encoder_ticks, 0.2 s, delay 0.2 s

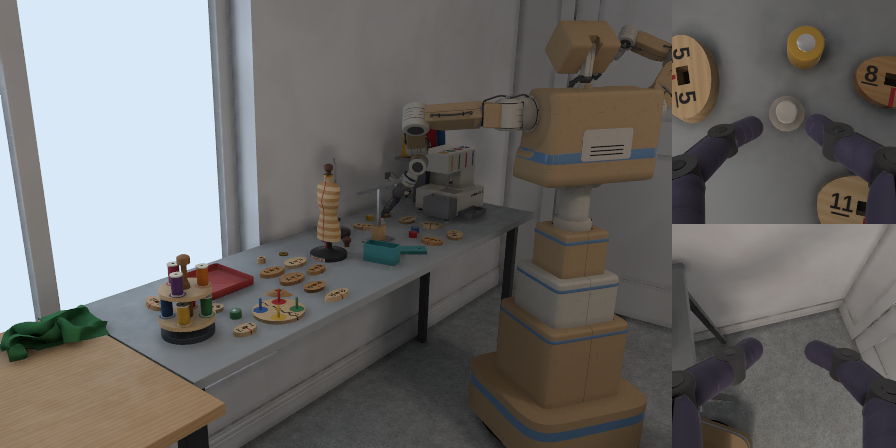R joints 149 54 -110 106 -71 12 -139, 488 -323 481, 68 18 -71, 26 -97 0, 28, tips 0 -23 146, 0 22 147. L joints 89 63 -124 98 -47 -38 -103, 411 535 46, 36 38 -85, 72 -69 0, 28, tips 0 22 146, 0 -22 147. Torso joints 485. Base. Camera -1737 1422 721, 91 -29 -30, -30 -95 0
3740,2664,795,3250,1244,2180,470,28,0,-23,146,0,22,147,3057,2769,641,3166,1509,1621,873,28,0,22,146,0,-22,147,485,0,0,2048

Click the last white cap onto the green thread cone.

3739,2664,795,3249,1244,2180,470,29,0,-23,147,0,22,147,3057,2765,643,3166,1505,1621,877,27,0,23,146,0,-22,147,485,0,0,2048
